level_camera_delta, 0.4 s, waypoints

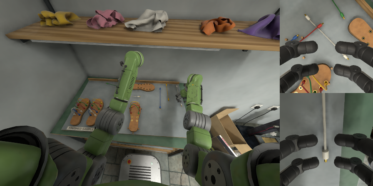R 372 693 460, 0 100 0, 100 0 -6, 21, tips 18 -18 131, 18 18 131, -18 19 131, -18 -19 131. L -98 487 493, -28 91 32, 75 0 66, 22, tips 19 19 130, 18 -19 130, -18 -19 131, -18 19 131. Base. Camera 735, 0 78 62, 100 0 0

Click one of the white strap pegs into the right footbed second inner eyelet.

R498530492501500500501t500499500i500501500m500501500r500499500 L499500499500500500499t500500500i500499500m500500500r500500500 B500500500
